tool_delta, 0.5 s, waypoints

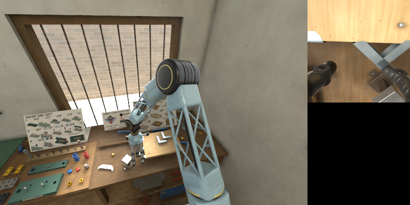R -130 799 563, 0 100 -1, 21 -1 -98, 85, tips 0 -54 176, 30 124 158, 0 54 178, -30 125 157. Base. Head -12 33. Camera 870, 0 55 83, 100 0 0

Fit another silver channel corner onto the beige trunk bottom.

R507504500501500491473t500500500i500502499m500473497r500500500 B500500500
